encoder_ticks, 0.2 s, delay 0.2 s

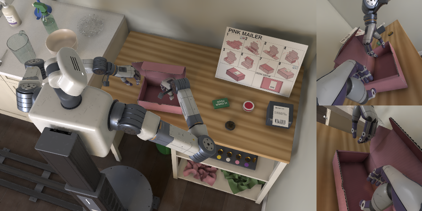R joints 3 53 -16 118 62 -60 -16, 447 -252 902, 2 2 -100, 70 71 3, 52, tips 15 14 125, 21 80 126, 4 80 125, -13 81 121, -28 82 109. L joints 55 32 -81 110 50 -40 11, 455 -63 931, 9 -23 -97, -36 90 -25, 21, tips 15 -29 124, 21 -65 126, 4 -64 126, -12 -66 121, -28 -68 109. Torso joints 769. Base. Camera -503 -559 2399, 49 19 -85, 26 -96 -7
2084,2654,1869,3391,2756,1360,1870,52,15,14,125,21,80,126,4,80,125,-13,81,121,-28,82,109,2675,2408,1131,3299,2622,1593,2174,21,15,-29,124,21,-65,126,4,-64,126,-12,-66,121,-28,-68,109,769,0,0,2048

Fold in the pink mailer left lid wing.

2121,2572,1783,3305,2684,1380,1833,51,15,14,125,21,80,126,4,80,125,-13,81,121,-28,82,109,2600,2526,1186,3323,2567,1697,2197,20,15,-29,125,21,-65,126,4,-64,126,-13,-65,121,-28,-68,109,769,0,0,2048
